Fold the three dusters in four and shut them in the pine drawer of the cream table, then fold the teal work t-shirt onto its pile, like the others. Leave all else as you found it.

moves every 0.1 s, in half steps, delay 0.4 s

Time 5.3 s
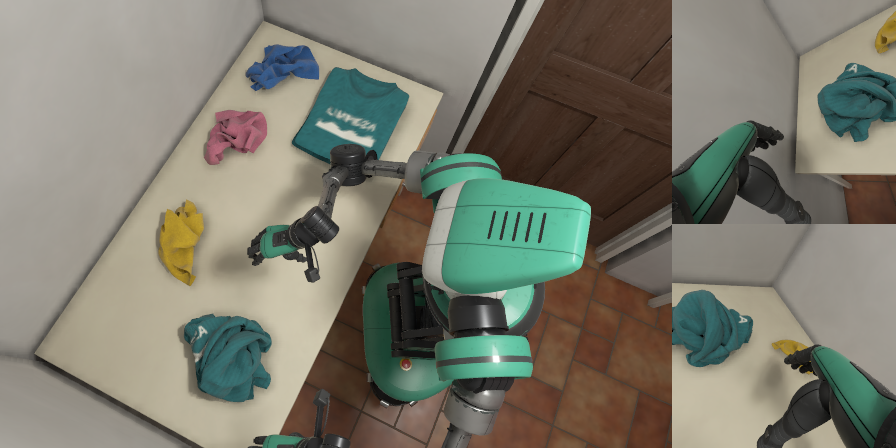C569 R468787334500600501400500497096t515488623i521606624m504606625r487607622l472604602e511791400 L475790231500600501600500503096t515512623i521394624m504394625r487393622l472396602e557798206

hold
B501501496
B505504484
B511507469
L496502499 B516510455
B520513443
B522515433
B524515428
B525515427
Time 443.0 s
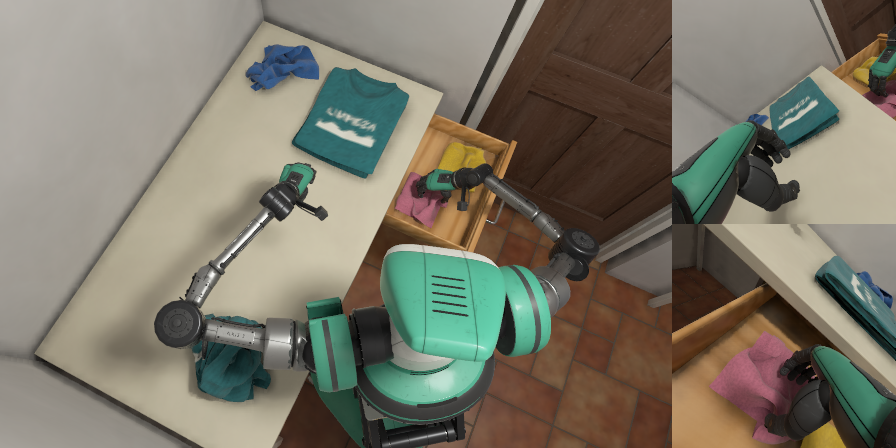C569 R584865412505600498406505534056t515511625i521583626m504583625r488583622l473585609e655797342 L483801388506598517468518407032t515477624i521430625m504429625r488429621l472427609e423757289

R480470510500502500500
R490484507
hold
hold
hold
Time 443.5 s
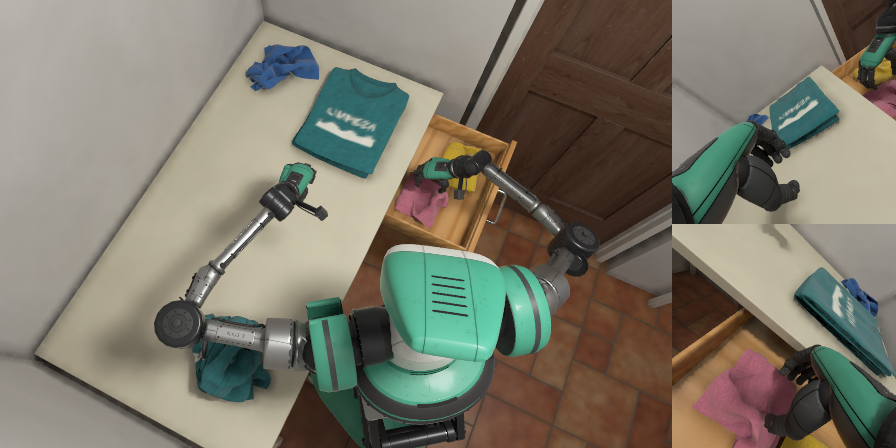C569 R579852414505600498407506537056t515511625i521583626m504583625r488583622l473585609e654794346 L483801388506598517468518407032t515477624i521430625m504429625r488429621l472427609e423757289

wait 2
R500500497
hold
R498500499
hold
R500500500
hold
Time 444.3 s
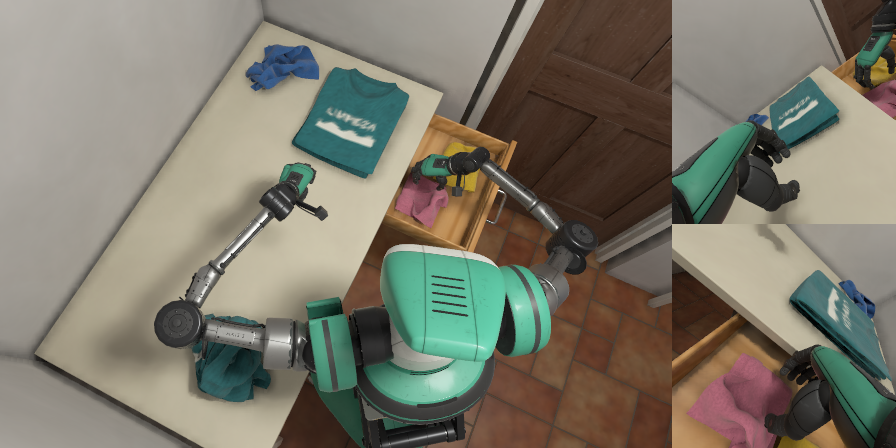C569 R577849415505600498407505537056t515511625i521583626m504583625r488583622l473585609e653794347 L483801388506598517468518407032t515477624i521430625m504429625r488429621l472427609e423757289

Rt516507501i501510499m500504501r500501500
Rt542530493i502529494m500517502r499511500l499503499
Rt552553477i504548482m500542497r497532496l495511496
Rt534567460i504540480m500554484r496549484l490527486
Rt499564456i503526481m500543480r496542481l490528483
Ri502518485r498522486l493523482
Rt489515490i501506495l498507493
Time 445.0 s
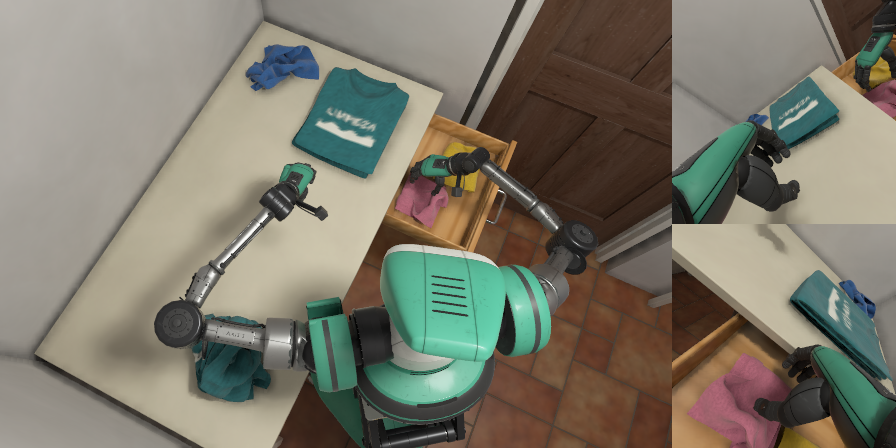C569 R577850415505600498407505537057t536521625i522596624m504590627r488587622l472586609e653794347 L483801388506598517468518407032t515477624i521430625m504429625r488429621l472427609e423757289

Rt496500502i498500501m499511492r498508493l499503497
Rt496486511i494468518m498473507r499488505l501492506
Rt487472513i491437520m500427491r503438505l505458516
Rt476460507i495427511m502417460r506415471l514426496
Rt468457495i498453500m502449451r505434452l514434467
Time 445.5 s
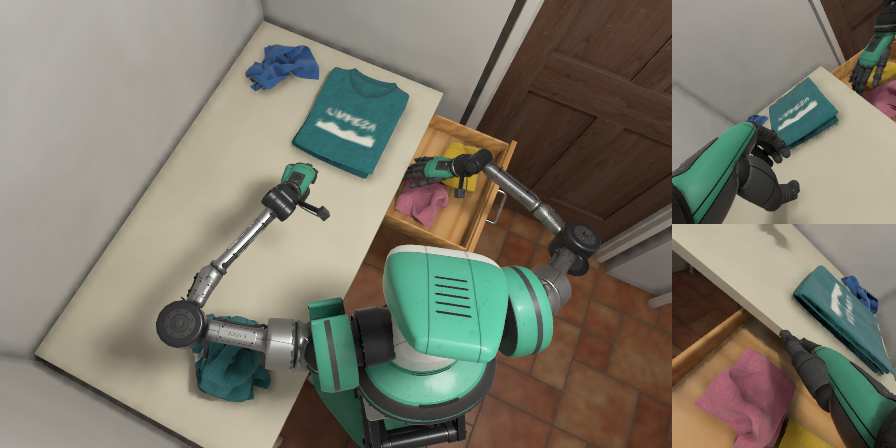C569 R580851414507600497408507538016t561601575i525632608m505633619r485631610l461619589e654794346 L484800388505598517468518407032t515477624i521430625m504429625r488429621l472427609e423757289

Rt477471492i500480497m502485468r503476456l504466461
Rt487485496l505493477
Rt496496497i500496499m500499496r500500493l504500493
R501500498t498498498i501495499l501500495
R514504498500502503500
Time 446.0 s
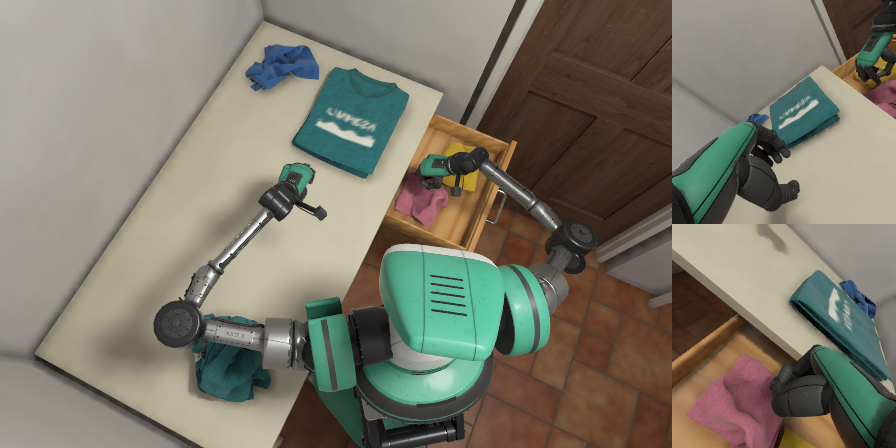C569 R577850415505600498407506537000t530553585i517555626m506545581r490541578l473540577e653794347 L482801388506598517468518407032t515477624i521430625m504429625r488429621l472427609e423757288

R532508497502502507500
R551514495504504511500
R560522493505506514500
R559530491506506515500
R553534492508506513500
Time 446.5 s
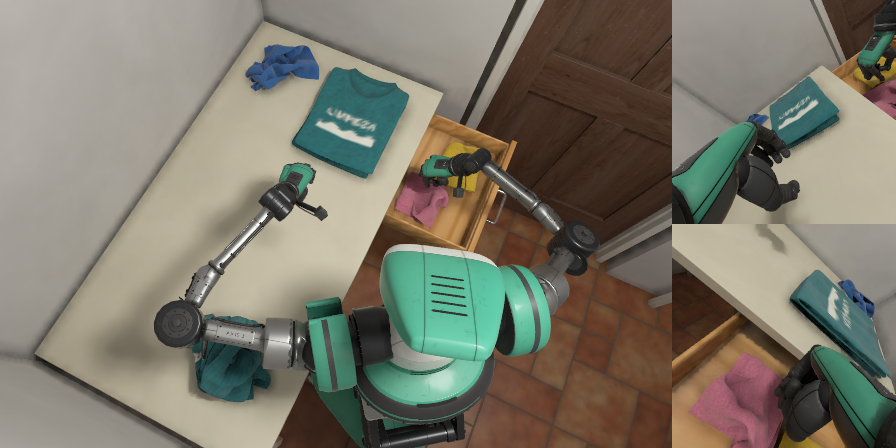C569 R579850415504600498408504538000t521544580i518547624m506543575r490540566l477538560e654794346 L482801388506598517468518407032t515477624i521430625m504429625r488429621l472427609e423757289

R543538492506506512500
R534540491504506511500
R524548491502502507500e505504486
R519552492
R511546496
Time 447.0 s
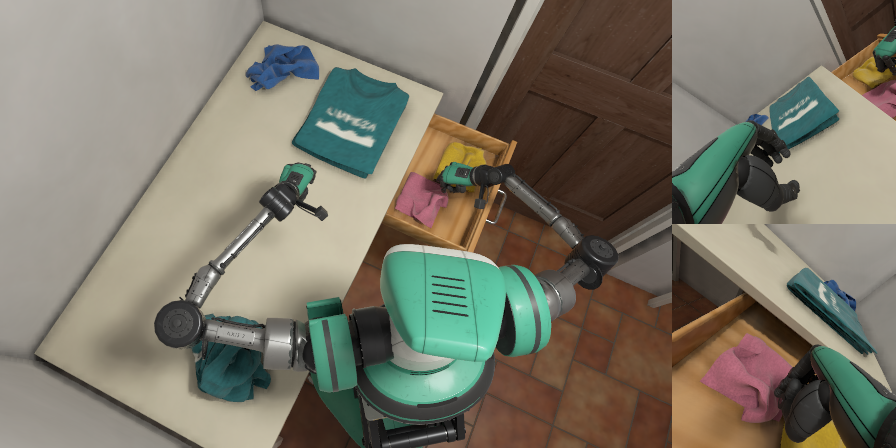C569 R593857413492600504410491542000t521544580i518547624m506543575r490540566l477538560e663792336 L483801388506598517468518407032t515477624i521430625m504429625r488429621l472427609e423757289

R505536496
R501518498
hold
hold
R498502499
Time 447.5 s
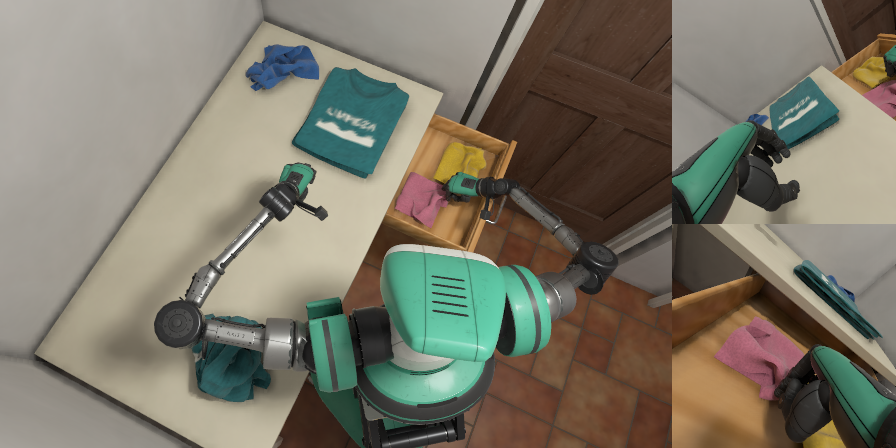C569 R598870412487599506411486543000t521544580i518547624m506543575r490540566l477538560e663794332 L483801388506598517468518407032t515477624i521430625m504429625r488429621l472427609e423757289

R500506497
R500512497502502501500
R500514497
R500512497
R500508497
R500506497
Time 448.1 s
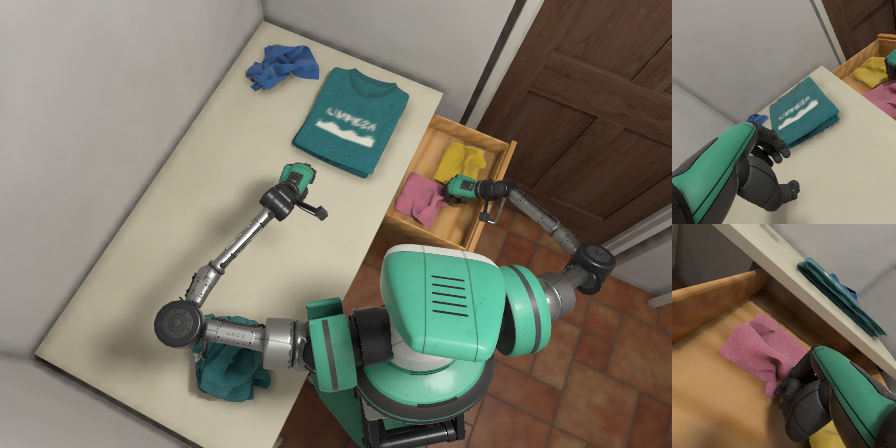C569 R598872411488599506411486543000t521544580i518547624m506543575r490540566l477538560e663796332 L483801388506598517468518407032t515477624i521430625m504429625r488429621l472427609e423757289

R501502498
hold
Ri499501500
Ri499502500
hold
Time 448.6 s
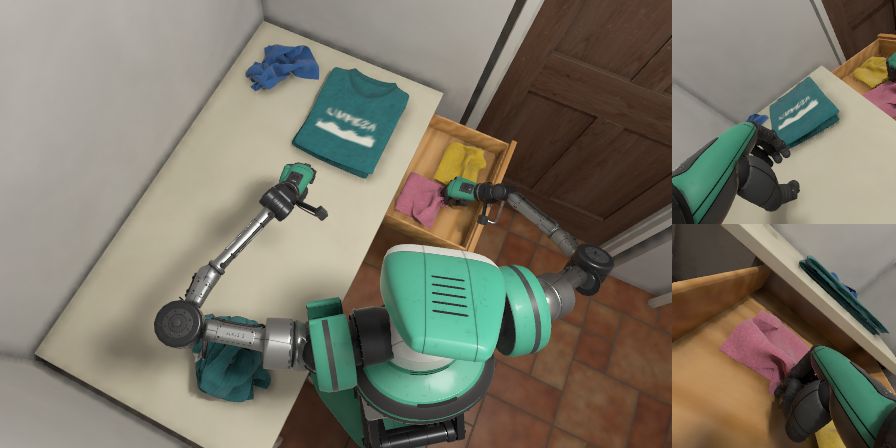C569 R598875411487599506411485544000t521544580i518547624m506543575r490540566l477538560e662797332 L483801388506598517468518407032t515477624i521430625m504429625r488429621l472427609e423757289

Ri499503501
R500502500
Ri499503501
hold
Ri499503501
hold
hold
R500502500
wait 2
R502502501500498500500
R506502502500494500500
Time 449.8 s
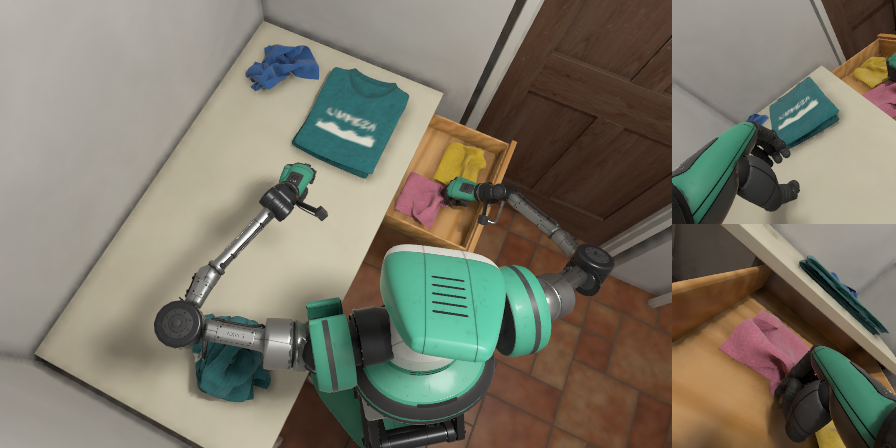C569 R598875411487599506411485544000t521544580i517548625m506543575r490540566l477538560e662797332 L483801388506598517468518407032t515477624i521430625m504429625r488429621l472427609e423757289

R512502504500488500500
R515502506500482497500
R518500509500480497500
R518500513500478500500i500499500
R516500515500478500500
R514498515498480499500i500499499
R512498517498482499500i500499500
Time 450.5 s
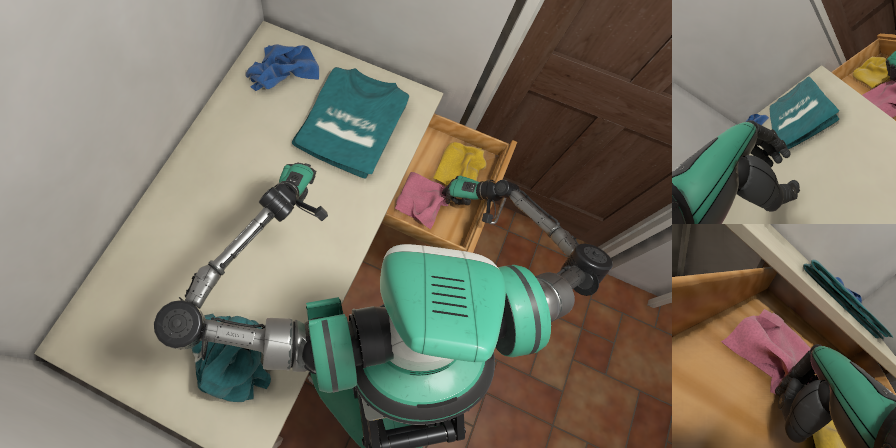C569 R599874411487599506409486538000t521544580i517550625m506543575r490540566l477538560e661798333 L482801388506598517468518407032t515477624i521430625m504429625r488429621l472427609e423757289

R510500517500482500500i500499500
R510500517500482500500
R511500518500482500500
R511502518500482500500i500499500
R509502514501486498500i500499500
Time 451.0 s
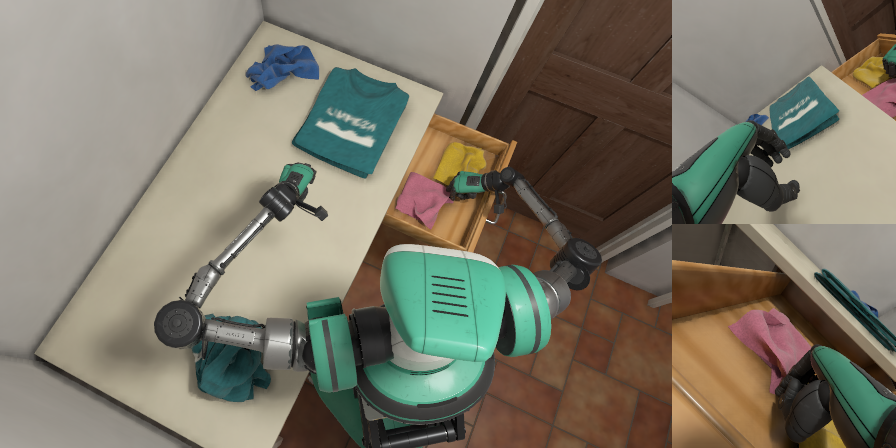C569 R604874414487599503403487520000t521544580i517549625m506543575r490540566l477538560e656801338 L483801388506598517468518407032t515477624i521430625m504429625r488429621l472427609e423757289

R506502509501492498500
R502502504i500499500
hold
hold
R500488500498502499500
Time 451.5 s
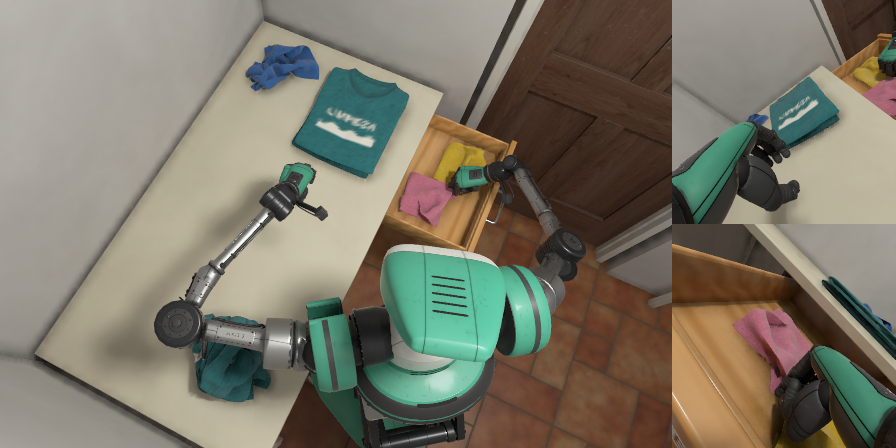C569 R606874419486599501401486504000t521544580i517548625m506543575r490540566l477538560e649803344 L483801388506598517468518407032t515477624i521430625m504429625r488429621l472427609e423757289

R498472499500506497500
R498458496500510497500
R494452491498514496500
R490456487498518496500i500501500
R488466483498520496500
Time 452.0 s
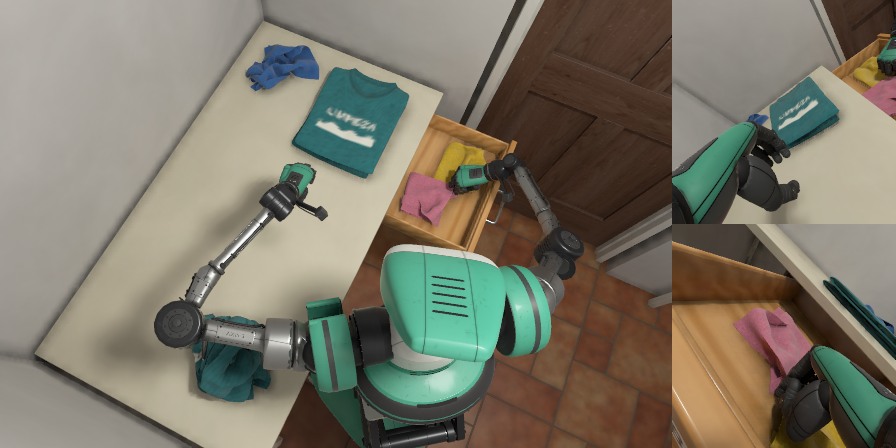C569 R607874420487599500401487502000t521544580i517547624m506543575r490540566l477538560e649803345 L483801388506598517468518407032t515477624i521430625m504429625r488429621l472427609e423757289

R482474477500520497500
R477476470500520497500i500498500
R472480461498522499500
R466480455498522499500i500499500
R462486447500522497500i500501501
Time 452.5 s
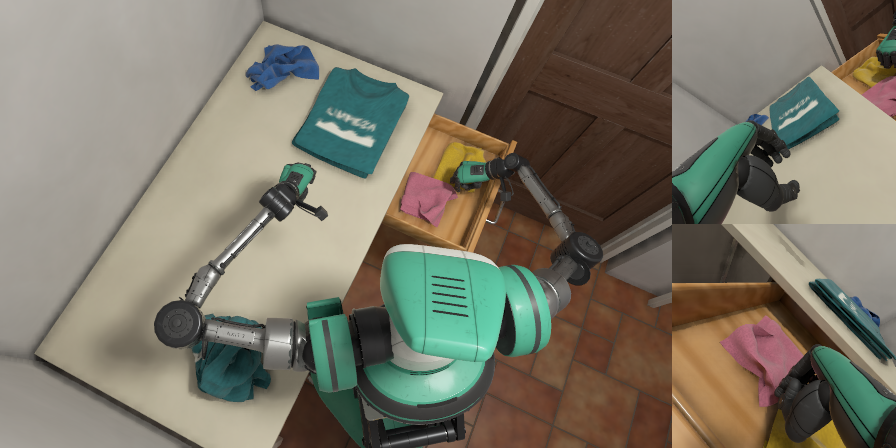C569 R605864418491600501401490514000t521544580i517547624m506543575r490540566l477538560e658797339 L483801388506598517468518407032t515477624i521430625m504429625r488429621l472427609e423757289

R459490444500520497500
R464492451498516499500
R473494462497512500500
R486498479
R493500492500502500500
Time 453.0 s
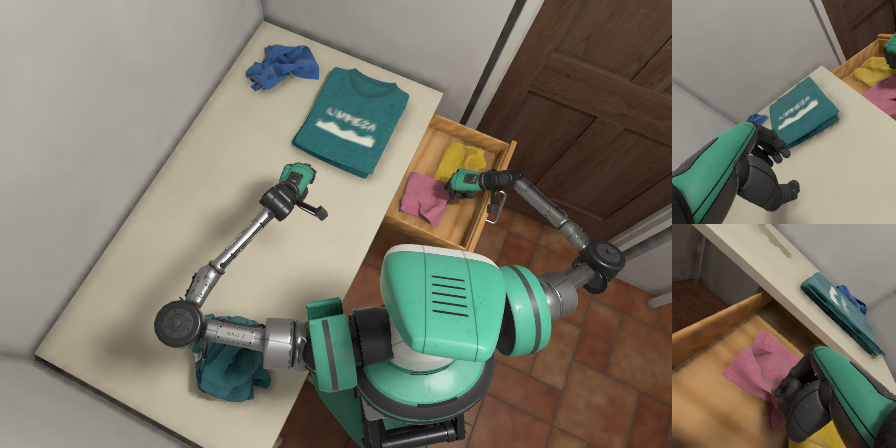C569 R598858408494600502406493533000t521544580i517547624m506543575r490540566l477538560e666790331 L483801388506598517468518407032t515477624i521430625m504429625r488429621l472427609e423757289

hold
R500500500
hold
hold
R498504493
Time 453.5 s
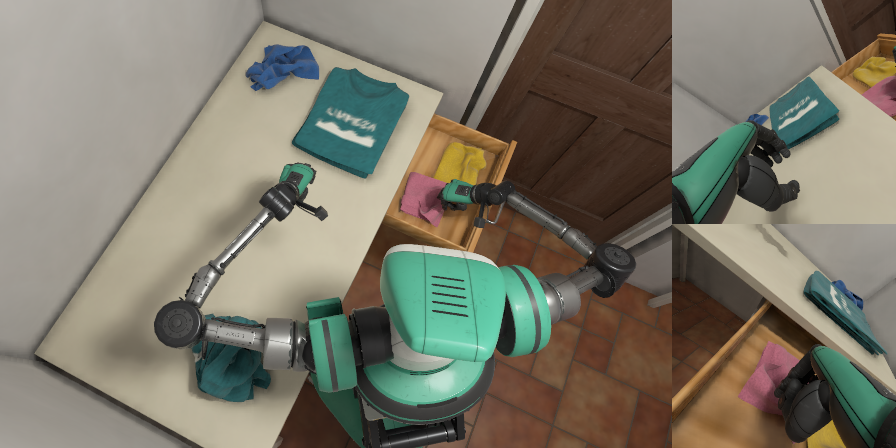C569 R591857399495600502410495544000t521544580i518546624m506543575r490540566l477538560e669786328 L483801388506598517468518407032t515477624i521430625m504429625r488429621l472427609e423757289

R496512485
R494520478
R492526477
R491530478
R494532481
R497532488
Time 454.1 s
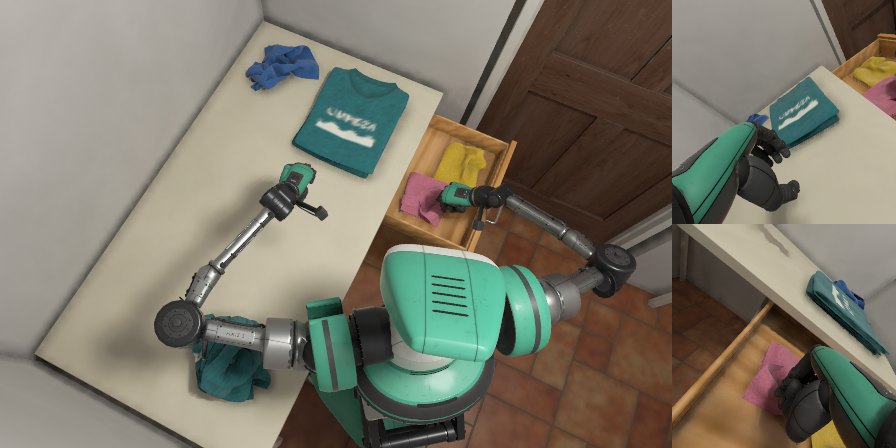C569 R591859397495600502410495544000t521544580i518546624m506543575r490540566l477538560e669786328 L483801388506598517468518407032t515477624i521430625m504429625r488429621l472427609e423757289

R496532495
R497534498
R498536499
R497530500e492512507
R499522502
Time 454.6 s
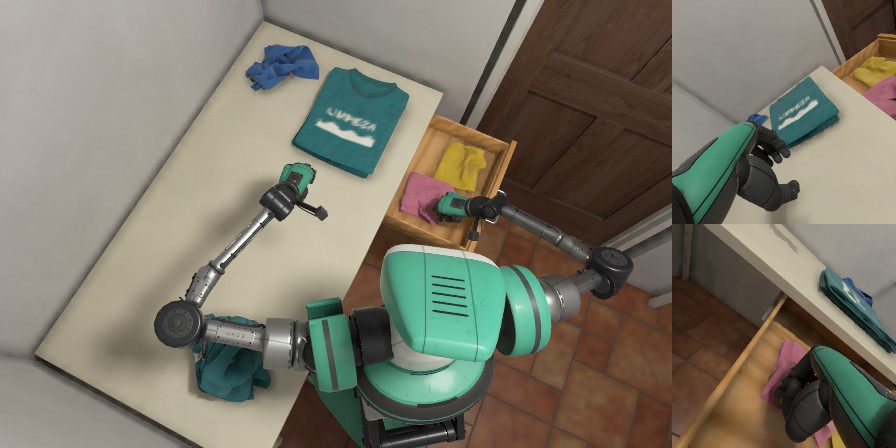C569 R589867392495600502410495544000t521544580i518546624m506543575r490540566l477538560e669788327 L483801388506598517468518407032t515477624i521430625m504429625r488429621l472427609e423757289

hold
hold
R501502498
Ri499502501
hold
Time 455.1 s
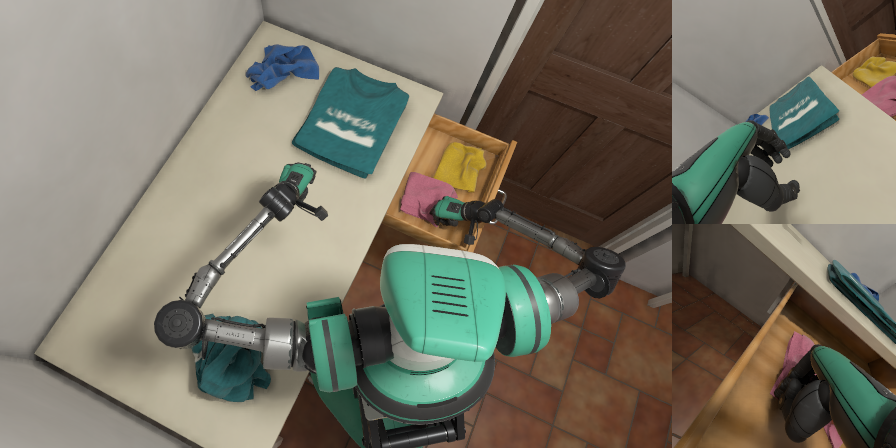C569 R588875393495600502410495544000t521544580i518546624m506543575r490540566l477538560e666792328 L483801388506598517468518407032t515477624i521430625m504429625r488429621l472427609e423757289

Ri499503501
hold
hold
R500502500
hold
hold
Ri499503501
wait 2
R501502498
R504500498
R506500495i499503501
R510502493
R513500490
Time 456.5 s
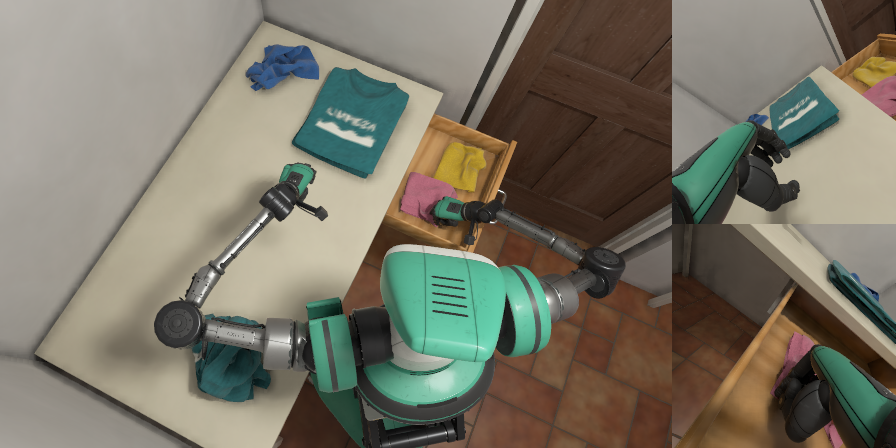C569 R589875392495600502410495544000t521544580i517547624m506543575r490540566l477538560e666792328 L483801388506598517468518407032t515477624i521430625m504429625r488429621l472427609e423757289

R514500488
R513500490i500499500
R512498491i500498499
R510498493
R508498493i500499500
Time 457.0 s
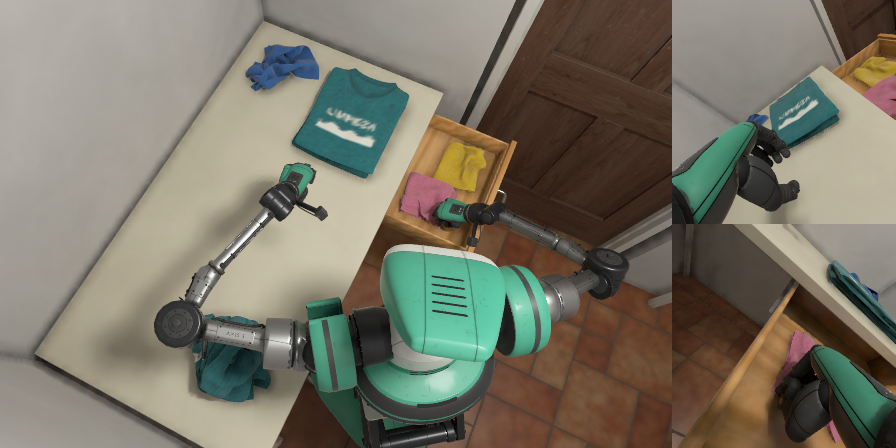C569 R590874391495600502410495544000t521544580i517551625m506543575r490540566l477538560e668791327 L482801388506598517468518407032t515477624i521430625m504429625r488429621l472427609e423757289

R506500495i500498499
Ri500498500
Ri500499500
Ri500501501
hold
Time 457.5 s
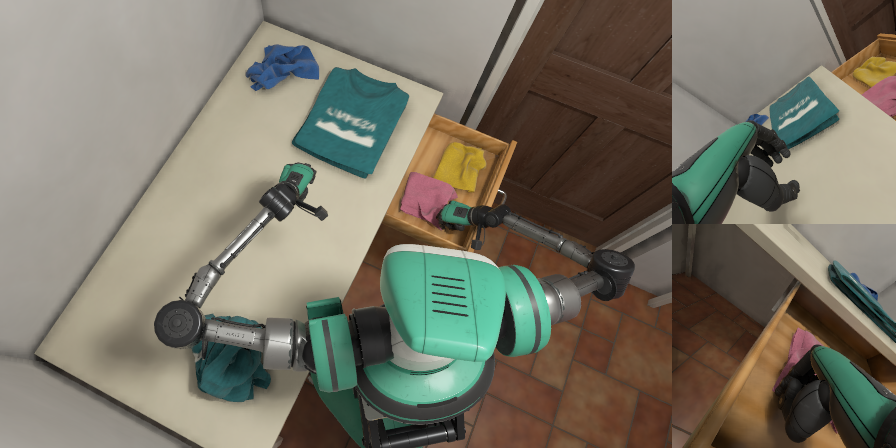C569 R593874388495600502410495544000t521544580i517549625m506543575r490540566l477538560e669788325 L483801388506598517468518407032t515477624i521430625m504429625r488429621l472427609e423757289

R500492500
R500480500
R499464502
R498452503
R499448504
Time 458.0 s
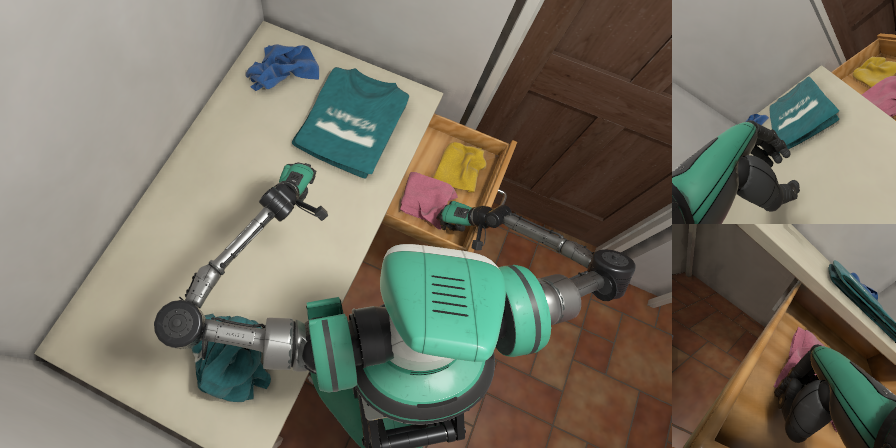C569 R594874388495600502410495544000t521544580i517547624m506543575r490540566l477538560e669788325 L483801388506598517468518407032t515477624i521430625m504429625r488429621l472427609e423757289

R500450507498500499500
R498454516
R499458524498500496500
R501460538496500495500
R504464548498500496500
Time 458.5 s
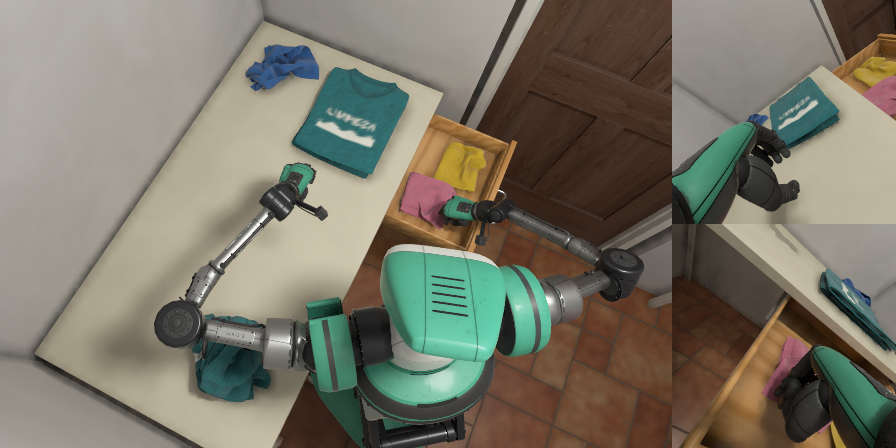C569 R594864389496600502410495544000t521544580i518547624m506543575r490540566l477538560e671783324 L483801388506598517468518407032t515477624i521430625m504429625r488429621l472427609e423757289

R504470548498500496500
R503478542
R501486528
hold
hold
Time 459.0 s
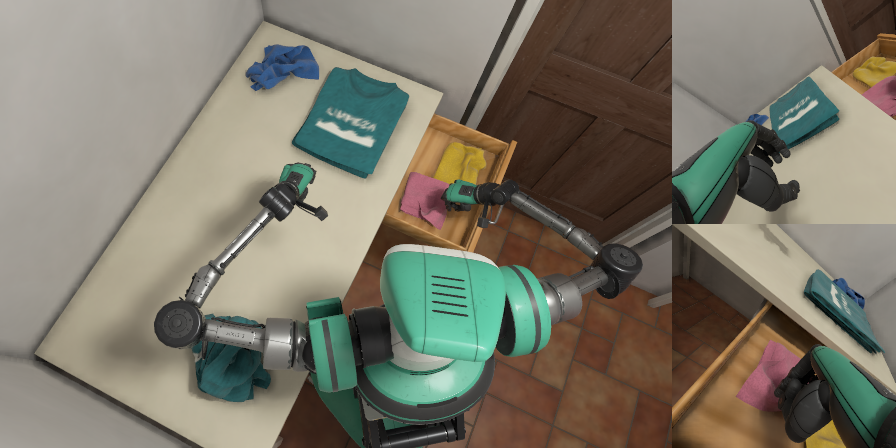C569 R594853398499600501410499544000t521544580i518547624m506543575r490540566l477538560e670783327 L483801388506598517468518407032t515477624i521430625m504429625r488429621l472427609e423757289

hold
R498506506503500502500
R496516512504500508500
R493526520506500512500
R492534521508500516500
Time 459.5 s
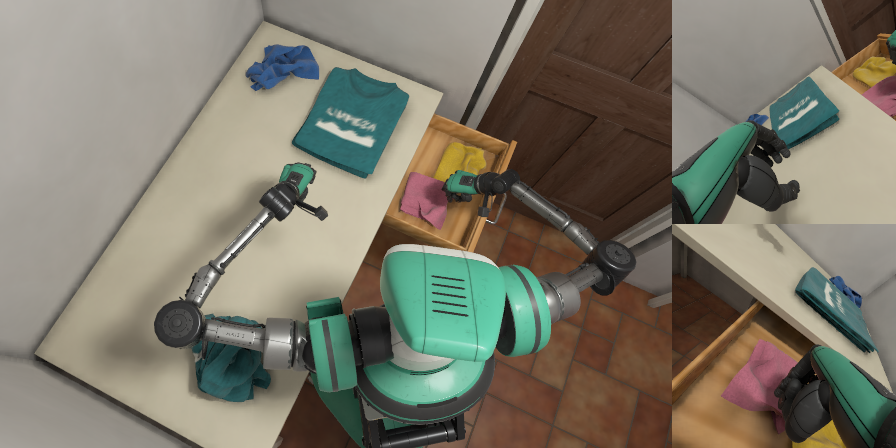C569 R595851403500600500410500544000t521544580i518547624m506543575r490540566l477538560e668785330 L483801388506598517468518407032t515477624i521430625m504429625r488429621l472427609e423757289

R491538518510500517500
R492540517511500518500
R496540512510502517500
R497542508508502513500
R496544502
